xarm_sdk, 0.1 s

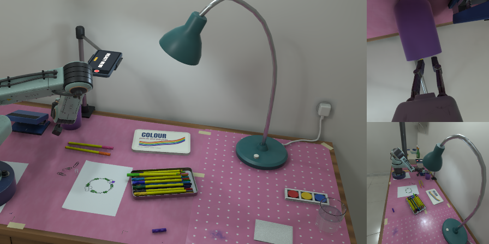R 115 362 107, -24 90 -36, -97 -26 0, 18. Camera 615 -853 879, -8 83 -55, 99 14 7
arm.set_servo_cartesian([115.3, 362.4, 107.5, 179.6, 68.7, -75.5])
arm.set_gripper_position(170)

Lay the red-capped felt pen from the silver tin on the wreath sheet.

arm.set_servo_cartesian([122.3, 341.5, 116.5, 181.1, 68.3, -73.6])
